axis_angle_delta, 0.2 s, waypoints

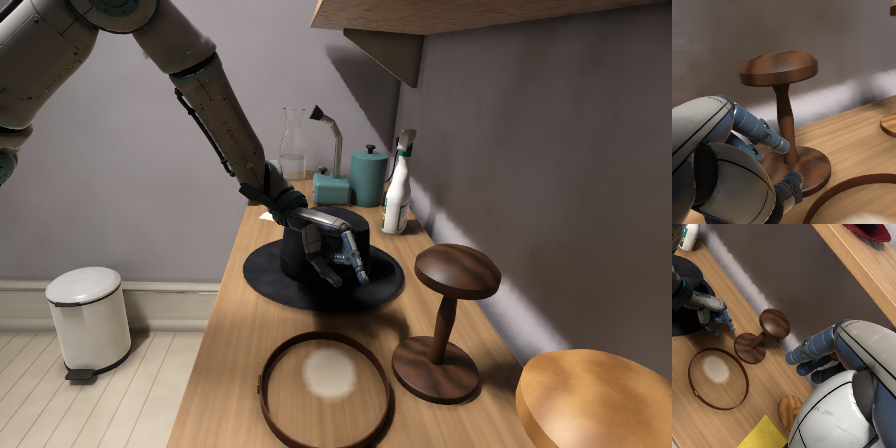R 351 101 1293, 0 0 -100, 76 65 0, 93, tips 15 -10 122, 21 103 119, 4 105 123, -13 105 119, -28 101 98. L 523 381 932, 38 -52 -77, -93 -18 -33, 0, tips 20 -49 118, 21 -90 123, 5 -29 75, -8 -26 68, -17 -28 74. Camera 634 -116 1249, -21 89 -40, 96 27 8

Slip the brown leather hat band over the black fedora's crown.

right position: 0.0 0.0 0.0
left position: -1.0 0.0 -0.7; rotation: 0.69 0.14 -0.71 9.1; thumb: -0.1 0.0 0.0; index: 0.0 0.1 0.0; middle: 0.0 0.1 -0.1; ring: 0.0 0.0 0.2; little: 0.1 0.0 -0.6
